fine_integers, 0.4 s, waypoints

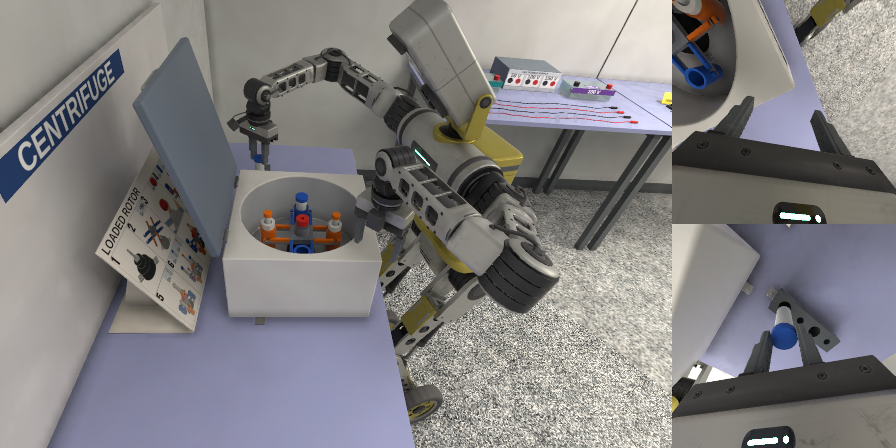R 437 -366 927, 0 0 -100, 59 -80 0, 34. L 289 160 1002, 0 0 -100, -57 82 0, 80. Base. Camera 644 703 1585, -32 -70 -64, -94 34 10
43735,-36563,92749,29820,9834,26,3382,28919,15972,100229,9393,-29979,-33,8013,0,0,0

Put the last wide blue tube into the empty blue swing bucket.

43322,-30840,105858,29818,9838,-21,2992,28894,15962,100247,9392,-29980,-30,8013,6,-3,-1
